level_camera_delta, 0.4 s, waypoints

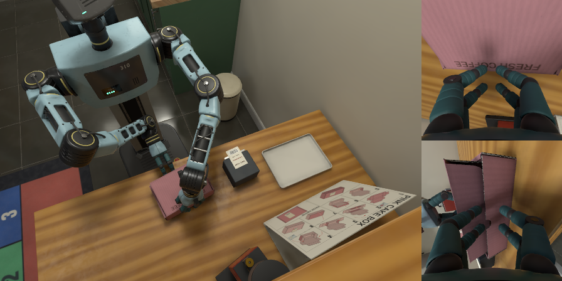R -162 946 344, 44 49 -75, -24 87 43, 28, tips 18 -24 132, 19 21 131, -19 20 131, -19 -20 131. L -65 919 205, -9 99 -11, 86 14 48, 13, tips 18 14 131, 19 -15 131, -19 -15 131, -19 15 131. Base. Camera 1795, 1 89 46, 100 -2 0

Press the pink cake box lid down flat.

R500501501501500501503t501498501i500501500m500501500r500499500 L498504502500500500503t501503501i500500500m500500500r500501499 B500500500
